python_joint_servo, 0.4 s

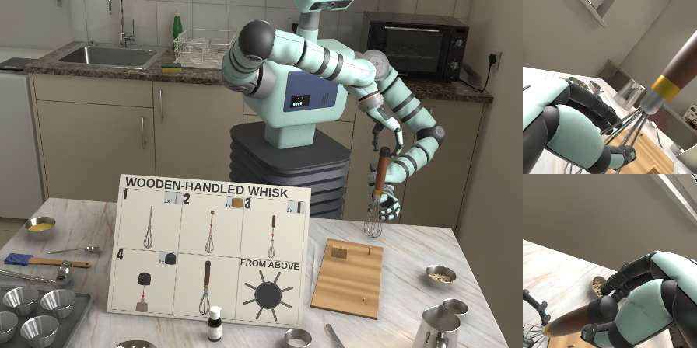R joints 121 46 -97 115 -124 66 -119, 457 11 1062, 0 -2 -100, 91 42 0, 36, tips 13 15 105, 18 63 106, 3 63 105. L joints 39 42 -75 107 103 52 3, 461 14 882, 35 -94 -5, -94 -35 -5, 22, tips 13 -20 104, 18 -53 105, 4 -56 105. Torso joints 250. Base. Camera 1472 -874 1582, -81 42 -42, 44 90 5
right.servo_j([2.119, 0.807, -1.695, 2.009, -2.172, 1.159, -2.073])
right.gripper.move(0.036)
right.move_thumb(0.013, 0.015, 0.105)
right.move_index(0.018, 0.063, 0.106)
right.move_middle(0.003, 0.063, 0.105)
left.servo_j([0.673, 0.738, -1.307, 1.869, 1.792, 0.911, 0.060])
left.gripper.move(0.022)
left.move_thumb(0.013, -0.020, 0.104)
left.move_index(0.018, -0.053, 0.105)
left.move_middle(0.004, -0.056, 0.105)
torso.move(0.250)
base.move(0.000, 0.000, 0.000)

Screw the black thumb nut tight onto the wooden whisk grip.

right.servo_j([2.010, 0.907, -1.638, 1.955, -1.860, 0.857, -2.685])
right.move_thumb(0.013, 0.015, 0.104)
right.move_middle(0.003, 0.064, 0.105)
left.servo_j([0.672, 0.739, -1.307, 1.870, 1.791, 0.912, 0.060])
left.gripper.move(0.007)
left.move_thumb(0.015, -0.034, 0.101)
left.move_index(0.017, -0.046, 0.103)
left.move_middle(0.004, -0.050, 0.103)
